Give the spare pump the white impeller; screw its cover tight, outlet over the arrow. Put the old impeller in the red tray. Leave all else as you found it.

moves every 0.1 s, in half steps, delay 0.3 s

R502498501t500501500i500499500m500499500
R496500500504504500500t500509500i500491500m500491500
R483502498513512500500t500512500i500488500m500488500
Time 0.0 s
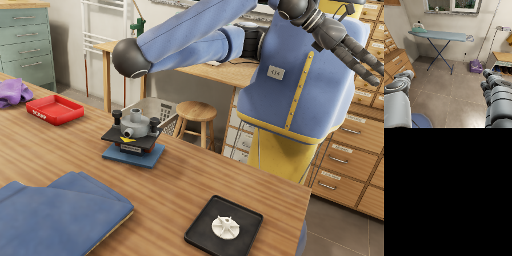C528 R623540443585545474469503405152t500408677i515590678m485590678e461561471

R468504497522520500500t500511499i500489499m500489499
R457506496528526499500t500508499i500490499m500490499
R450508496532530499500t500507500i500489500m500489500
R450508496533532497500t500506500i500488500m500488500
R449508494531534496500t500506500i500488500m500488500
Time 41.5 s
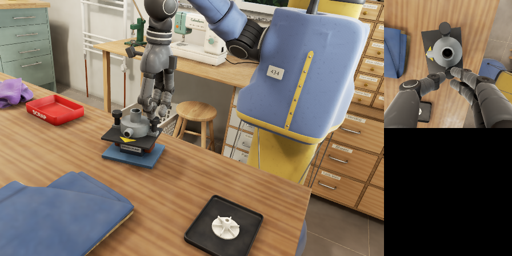C528 R483582428500600499546501589009t500484677i515515678m485515678e456472531

R501498503499602502500e487522495
R501498503502602501500
R505496503500600500500e491516495
R505498503500600500500
R504498505499600502500
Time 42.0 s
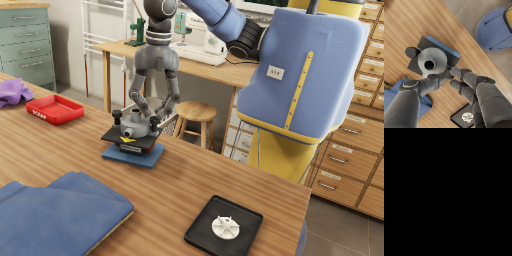C528 R483582428500600500600500507009t500484677i515515678m485515678e451478531

R504498502499598502500e488520496
R504498502500596500500e502496501
R505496503500594500500e508486502
R505496503499594502500
R505498503499596502500e492514498
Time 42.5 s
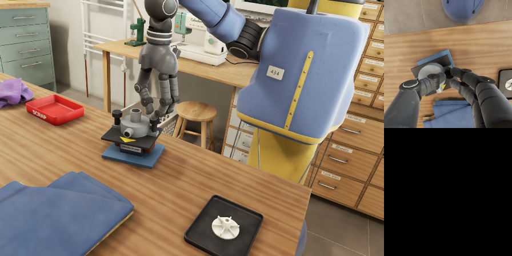C528 R483583429500600500567500426009t500484677i515515678m485515678e450481531

R504498502500596500500
R504496500500596500500e490516497
R505498498500594500500e504494502
R505498498499594502500e510484503
R506496501499582502500
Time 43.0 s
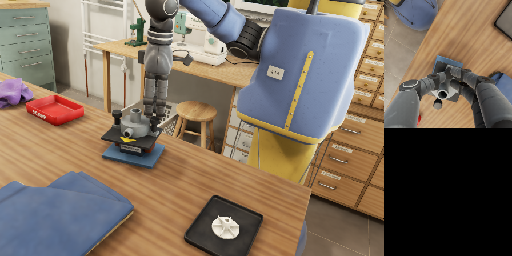C528 R484582429500600500487500401009t500484677i515515678m485515678e449482531

R504496502500548500500
R502498501500516500500
hold
hold
hold
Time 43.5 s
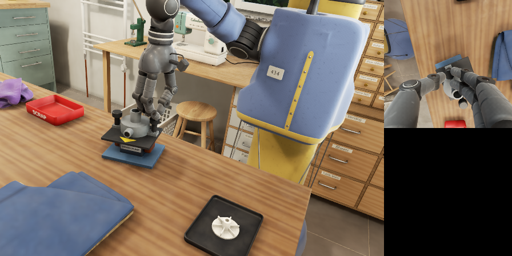C528 R484582429500600500436501423009t500484677i515515678m485515678e450481531

R502510501e500498500
R502520501500494500500e506488501
R502514501500464500500e514478503
R502504501500430500500e515478506
R501502503500410500500
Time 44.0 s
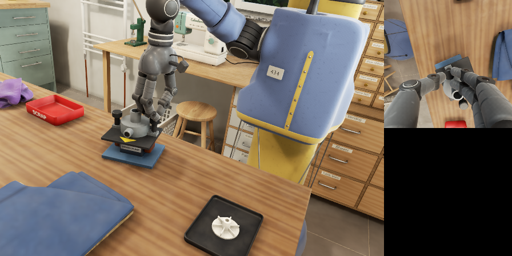C528 R484584429500600500436500423009t500484677i515515678m485515678e450480531

R499502502501404498500e510486503
R499502502501402498500
R500500500500400500500t500499500e511484501
R500502500500402500500e503496499
R500502500500406500500
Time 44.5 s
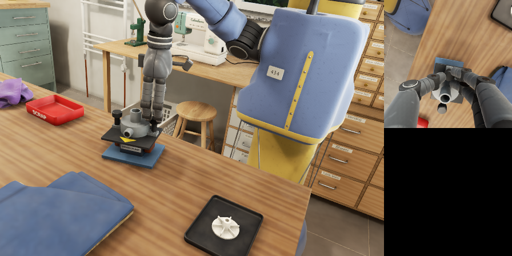C528 R484585429501600500508500400009t500483677i515515678m485515678e455473532

R500502500500408500500
R500500500500404500500i500499500
R501500498502402501500e514484496
R501500498502400501500t500501500
R503500499502400501500i500498500e518480496
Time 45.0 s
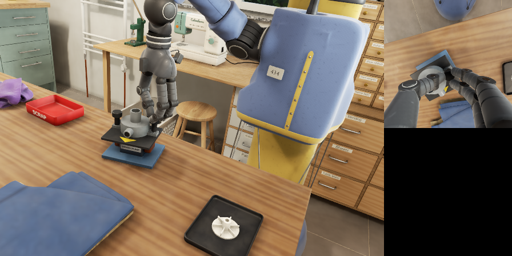C528 R483585429500600500581500442010t500483676i515516678m485515678e457471532

R503502499500400500500e519480499
R503502499500404500500i500497499
R502500501500436500500
Rt500501500i500496499
R502502501
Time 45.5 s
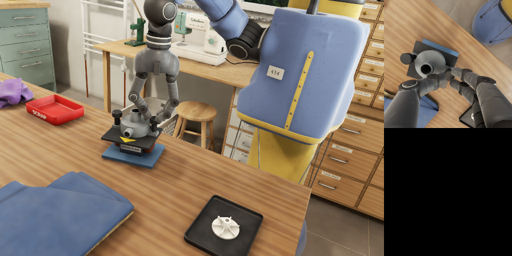C528 R483585428500600500596500527010t500483677i515517679m485515678e462465532

hold
R502496501
Ri500496499
Ri500495499
hold
hold
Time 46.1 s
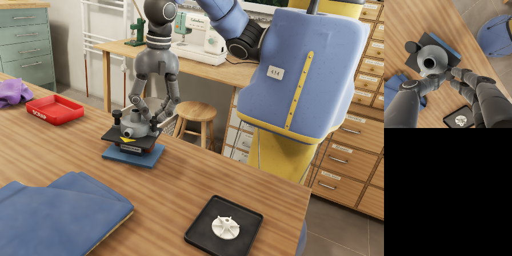C528 R483585428500600500593500537010t500483677i515516678m485516678e462464532

Rt500501500
Ri500496498
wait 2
Rt500494500i500503499m500507500
Rt500492500i500504499m500508500
Rt500492500i500505499m500508500
R504496500t500497500i500504500m500503500
Ri500503501m500499500
Rt500501500
R502504501
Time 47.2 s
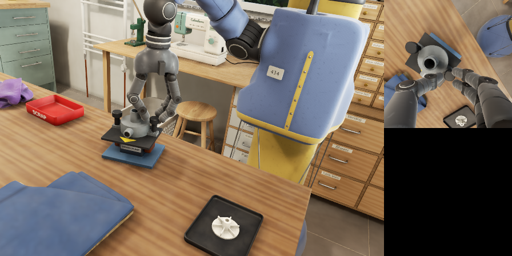C528 R483585428500600500593500537022t500476677i515519677m485522678e462464532

R502516501e481524492
R502518501e480528492
Re487518495
hold
hold
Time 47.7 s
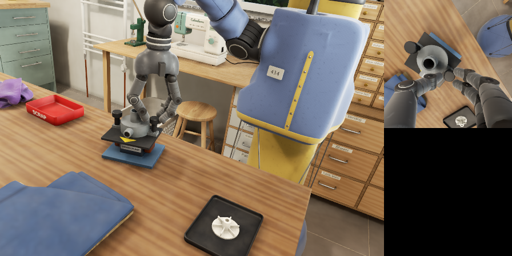C528 R483587428500600500593500537023t500476677i515522678m485522678e460467531

Rt500501500i500499500
Rt500506500i500495500
hold
Rt500506500i500499500
Rt500503498i500497498m500497499
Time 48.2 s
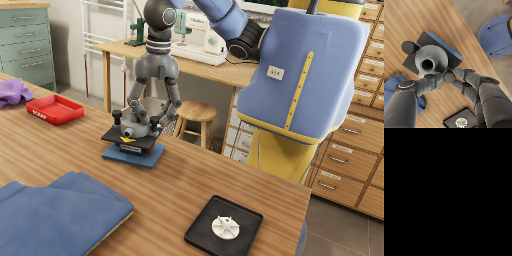C528 R483588428500600500593500537021t500478677i515521678m485522678e460467531

Rt500508496i500492497m500493498
Rt500512494i500488495m500489496
R504496500500474500500t500509496i500491497m500493497
R504496500500434500500m500494498
R504494500500408500500e518480496
R504494500500402500500t500510496m500493498
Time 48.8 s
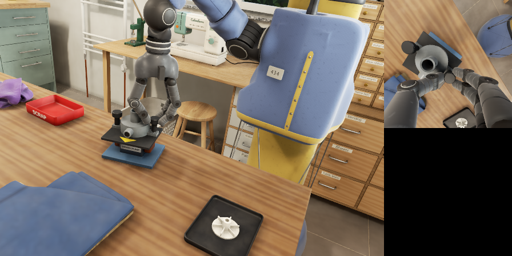C528 R483588428500600500592500538016t500481676i515519678m485520678e460467531

R505494498500402500500t500512496i500490497m500491498e522478498
R503496499500400500500t500513495i500489496m500491497
R504496500500400500500
R504496502501400498500t500512495e522480496
R504494502500402500500
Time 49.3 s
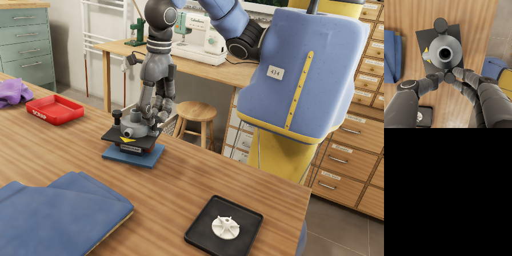C528 R484587428500600500525500597016t500481676i515519678m485520678e466461531

R504494502500434500500
R504498502500472500500
R502498501
Rt500509497i500492498m500493498
Rt500508497m500494498
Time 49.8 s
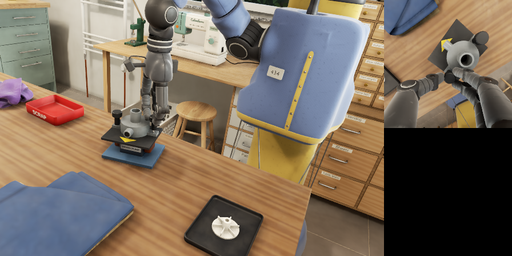C528 R484587428500600500460500592015t500482676i515519678m485520678e470457531

R504480500e495504502
R506458497e488510505
R517452473e480528483
R532460442t500509497m500493498e477546445
R546480416t500510496i500490496m500492497e497542415
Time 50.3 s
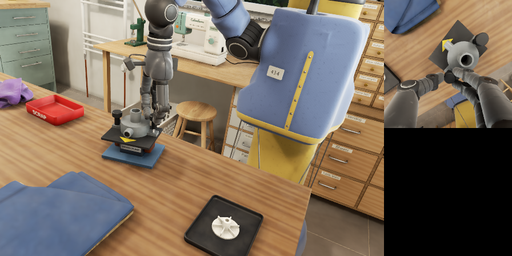C528 R484583428500600499460501592016t500481676i515519678m485520678e469457532

R552498405t500512496i500489496m500491497
R553522408t500512495
R546546420m500491497
R531574446
R515596472
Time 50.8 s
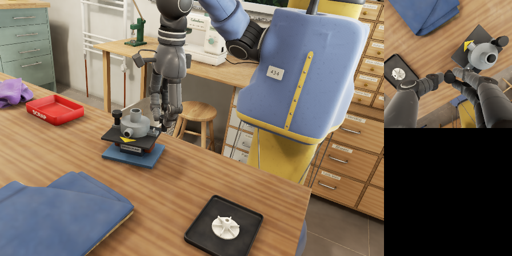C528 R495580407500600500460500592016t500481676i515519678m485520678e471465512

R506602492e478554464
R504594502
R504570502
R504548502
R504524502t500511496
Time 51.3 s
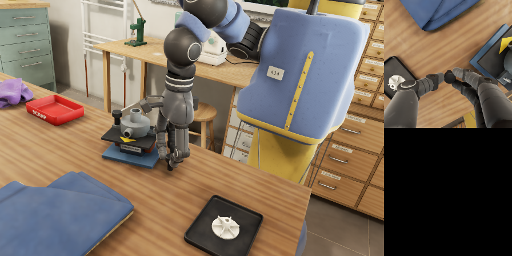C528 R498603399500600500460500592015t500481676i515519678m485520678e470477499

Rt500508497i500492497m500494498
R502498501
hold
hold
hold
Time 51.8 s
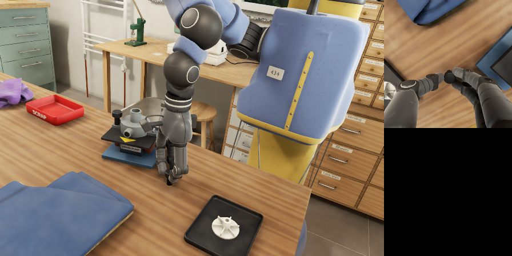C528 R499610400500600500460500592016t500481676i515519678m485520678e468481497

Rt500505499i500495499m500496499
Rt500501500i500499500m500499500
Rt500499500i500501500m500501500
Rt500498500i500503500m500503500
Rt500497500i500504500m500504500
Rt500495500i500505500m500505500
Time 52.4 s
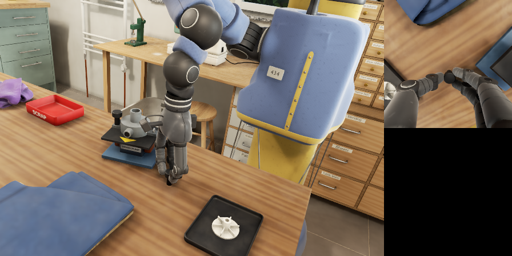C528 R499610399500600500460500592018t500480677i515520678m485521678e468481497

Rt500495500
Rm500502500
hold
Rt500499500
R502488501
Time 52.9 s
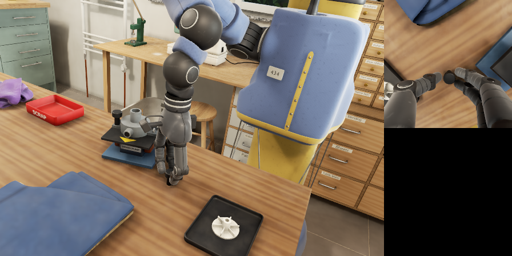C528 R499610400500600500460500592030t500473677i515525678m485526678e468481497

R502466501
R503436499
R504408500e521454520
R502388501500504500500
R498380504502514501500
R491392509502534501500
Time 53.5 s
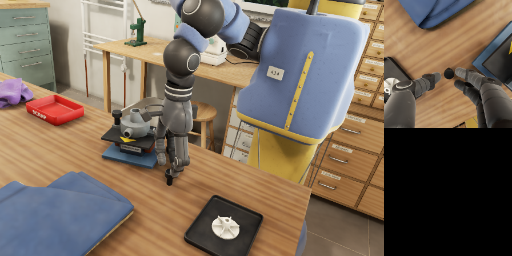C528 R498601399500600499460501592030t500473677i515525678m485526678e469478499

R481428519500568500500
R471462525499596502500e473510529
R464488531502606501500e467522524
R469496529502606501500e465526520
R469498529500606500500e460530520
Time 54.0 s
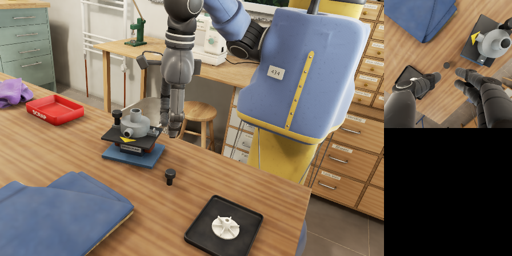C528 R494576403500600499505501600030t500473677i515525678m485526678e470468510

R471498530499608502500e462530521
R470496532501606503500e464530522
R470498532502606501500e466530521
R469498529500608500500e468528522
R469498529500606500500e470526523
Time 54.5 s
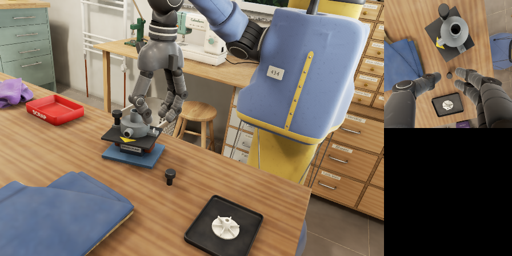C528 R485576411500600499586501552030t500473677i515525678m485526678e460474517

R472496528500602500500e475522523
R472498528501598503500e489500526
R469498529501602503500e491496527
R471494530500604500500e482510526
R471498530500602500500e479518527
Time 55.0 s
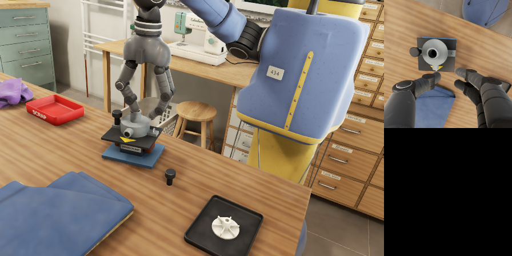C528 R476576419500600500592500461030t500473677i515525678m485526678e454478524

R470500527500598500500e492498528
R471496525499600502500e492498528
R472494528499604502500e482514526
R471498530500604500500e481514528
R469498529500600500500e494496529
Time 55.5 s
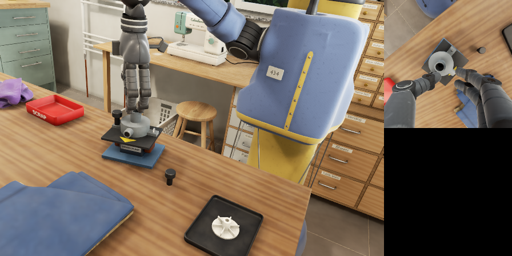C528 R468576426500600500523500403030t500473677i515525678m485526678e451478533

R472496528501596503500e512472529
R475496525501592503500e521460529
R481500519499572502500e511476522
R488510514500544500500e493504512
R494512508500522500500
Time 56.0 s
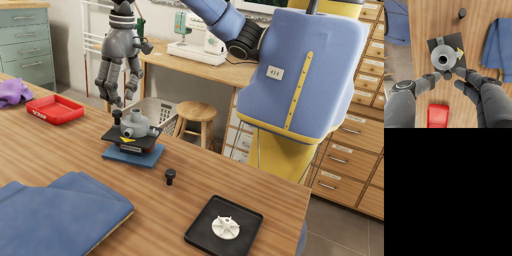C528 R460576433500600500438501422030t500473677i515525678m485526678e451474541

R499506502
R504498500
hold
hold
hold
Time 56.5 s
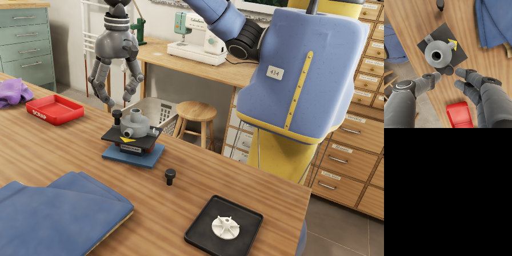C528 R457579435501600500422501437030t500473677i515525678m485526678e450475543

R503512499500504500500
R504526497500508500500
R505532498500510500500
R505528498
R504524500499504502500e491514495
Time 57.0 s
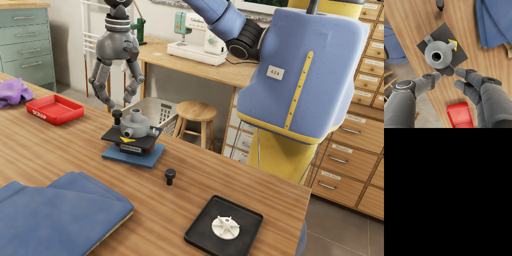C528 R458580435500600500421501438030t500473677i515525678m485526678e450475543

R503520499e493512496
R504510502e495510497
R504502502e496508500
Re497504501
hold
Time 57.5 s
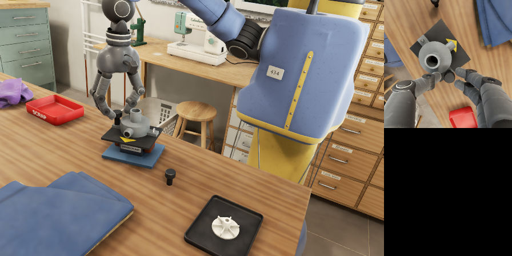C528 R458588435500600500418500442030t500473677i515525678m485526678e448479541

R503498499t500504500i500496500m500496500
Rt500505500i500495500m500495500
Rt500505500i500495500
Rt500505500i500495500m500495500
Rt500505500i500495500m500501500
Rt500505500i500495500m500501500
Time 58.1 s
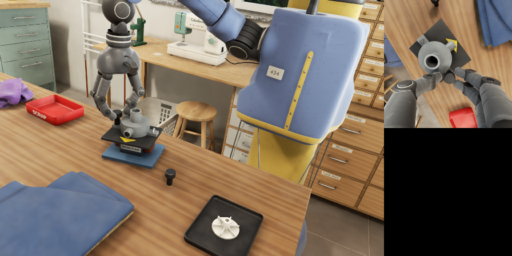C528 R458588435500600500418500442023t500477677i515522678m485523678e448479541

Rt500500499i500495500
Rt500505497i500496498m500493498
Rt500509496i500494497m500490497
Rt500512496i500493497m500489497
Rm500491497
hold
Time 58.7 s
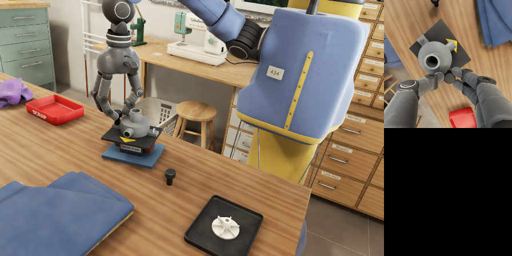C528 R458588434500600500418500442017t500480676i515517678m485522678e448479541

Ri500493497
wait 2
R502496501500484500500
R502496501500464500500
R501496503500438500500e506490501
R501496503501414498500t500513495i500492497m500489497
R501496503501402498500t500515494i500491497m500488496e513482498
R499496502500400500500i500490497
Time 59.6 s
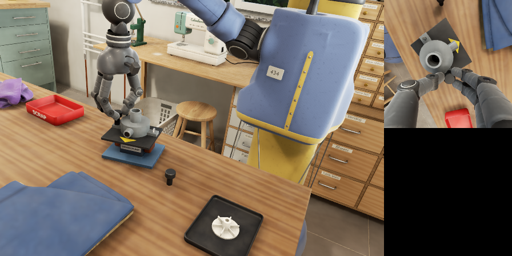C528 R458588435500600500430500429015t500481676i515516677m485521678e448478541

R499496502500400500500e514480498
R500496500500400500500
R500496500500418500500
R501496498500454500500
R501496498500484500500e496508495
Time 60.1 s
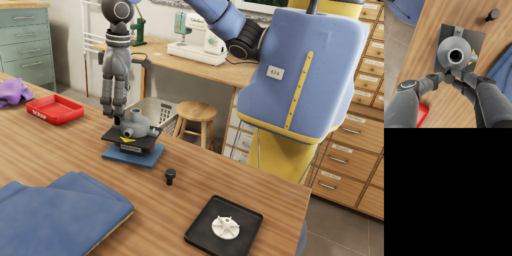C528 R458588435500600500511500401015t500481676i515516678m485521678e452473541

hold
hold
R502498501500500500500
hold
hold
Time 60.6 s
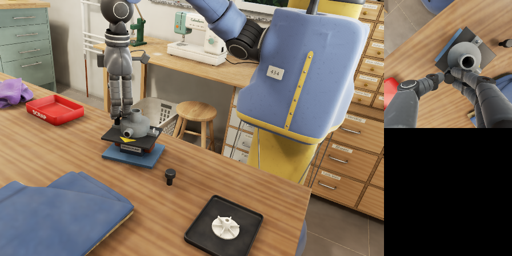C528 R457588435500600500540500409014t500481676i515516678m485520678e452473541

hold
R502496501500500500500
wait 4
Rt500508497i500495498m500494498
Rt500499500i500499500m500499500
Rt500498500i500501500m500501500
Rt500497500i500503500m500502500
Rm500502500
hold
R503488499
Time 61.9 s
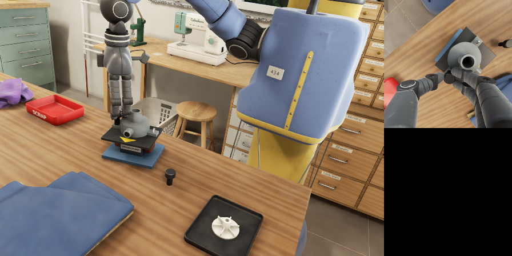C528 R457588436501600500541500409020t500478677i515518678m485523678e452473542

R503470499499502502500
R503464499
R503478499i500502500m500498500
hold
hold
Rt500499500i500501500
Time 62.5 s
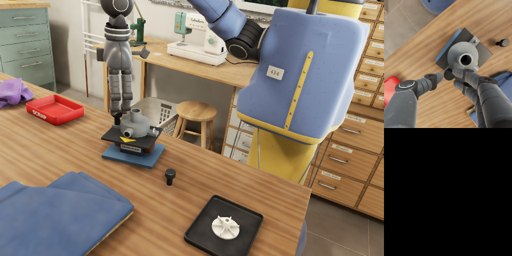C528 R457583435500600500540500408021t500478677i515519678m485524678e453471543

R504496502500512500500t500505500i500495500m500495500
R504496502500534500500t500505500m500495500
R504498500500550500500t500505500i500495500m500495500e491512495
R504498500500554500500t500502499i500498499m500498499
R504496500500554500500t500507497i500495498m500494498
